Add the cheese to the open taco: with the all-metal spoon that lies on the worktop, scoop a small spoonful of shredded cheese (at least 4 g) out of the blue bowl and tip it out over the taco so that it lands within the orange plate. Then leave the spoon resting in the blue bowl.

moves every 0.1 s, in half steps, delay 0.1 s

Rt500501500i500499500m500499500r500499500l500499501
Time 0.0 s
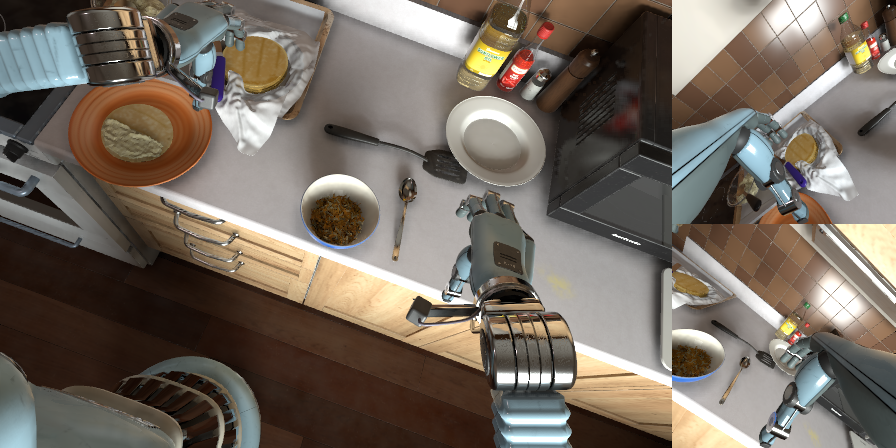C565 R569638300500600500532500595108t516523626i525655627m507655627r489656622l472656603e564623195 L477635369500600500468500405108t516477626i525345627m506345627r489344622l472344603e394619332

R497506509t500508502i500488500m500488500r500488500l501493503 L500494500
R495518519500498500500t500510502i500488500l500491503 L500488500
R492534538500494500500t500511500i500488500m500488500r500488500l500488501 L500476500
R490550557500492500500t500511499i500488500m500488500r500488500l500489499 L500462498
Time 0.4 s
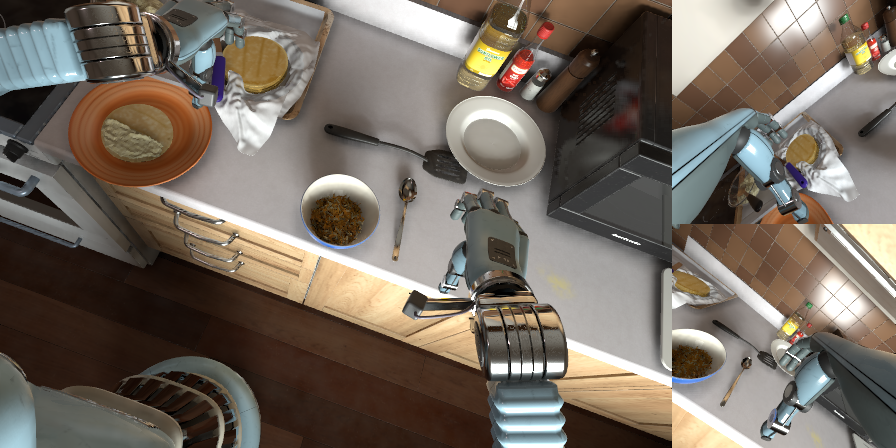C565 R568640302500600500532500595100t516529628i525645627m506646627r489646622l473649607e564622196 L477634369500600500468500405108t516477626i525345627m506345627r489344622l472344603e394618332

R487564563502492500500t500511499i500488500m500488500r500488500l500489499 L498452500
R487572565502494500500i500488500m500488500r500488500l500490500e510488545 L498444500
R488578561502494500500t500507499i500495500m500495500r500495500l500495500e511532553 L500438500e506480499
R490582557502492500500t500505500i500496500m500496500r500496500l500497500 L500434500e511456496
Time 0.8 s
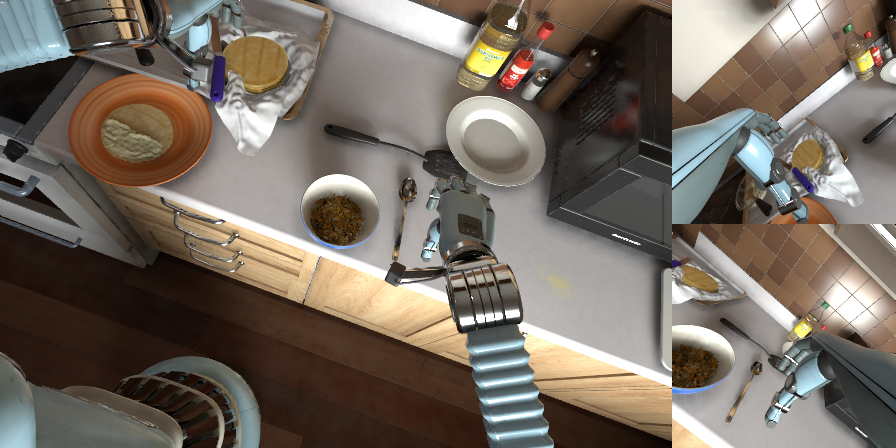C565 R566655317500600499526501597070t516543628i525629627m506630627r489630622l473633606e566616204 L477622369500600500468500405108t516477626i525345627m506345627r489344622l472344603e396612332

R490588546t500505500 L500434498e509448494
R491588530502496500500t500505500l500499500 L500436498e513458496
R493580516t500501500 L498442500
R497570505t500502500i500498500m500498500 L498448498
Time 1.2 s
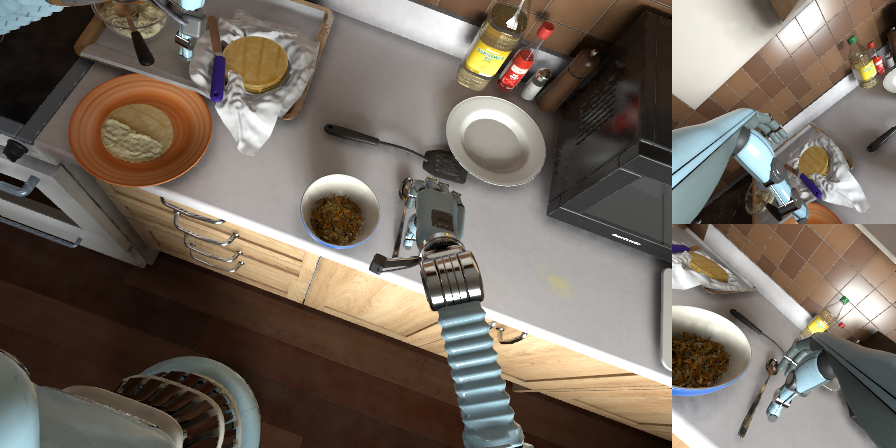C565 R564674325500600499522501598062t516549628i525627627m506628627r489628622l473631606e567632214 L477608369500600500468500405108t516477626i525345627m506345627r489344622l472344603e400603331

R498558500i500499500m500499500 L500462498
R500544500i500501500m500501500 L500474500
R500526500i500501500m500501500 L500486500
R498510498
